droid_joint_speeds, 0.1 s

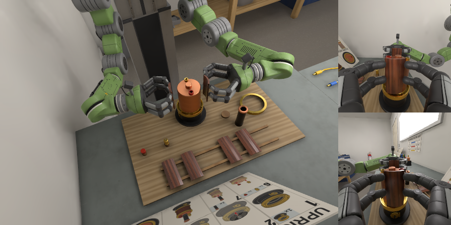R joints 17 -20 58 73 131 -117 62, 486 -62 159, 20 98 0, 98 -20 -2, 34, tips 18 -26 130, 18 24 130, -18 24 130, -18 -25 130. L joints 12 -2 64 38 147 -139 67, 506 45 159, -12 -99 1, -99 12 4, 34, tips 18 26 130, 18 -25 130, -18 -25 130, -18 25 130. Torso joints 619. Base. Camera 880 -155 620, -58 10 -81, 35 93 -13

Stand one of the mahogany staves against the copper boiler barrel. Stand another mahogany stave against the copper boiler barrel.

[-0.08, -0.01, -0.05, 0.02, 0.03, 0.04, -0.15, 0.84, 0.000, 0.000, 0.000, 0.000, 0.000, 0.000, 0.000, 0.000, 0.000, 0.000, 0.000, 0.000, -0.07, -0.05, -0.02, 0.04, 0.06, 0.00, -0.13, 0.85, 0.000, 0.000, 0.000, 0.000, 0.000, 0.000, 0.000, 0.000, 0.000, 0.000, 0.000, 0.000, 0.000, 0.000, 0.000, 0.00]
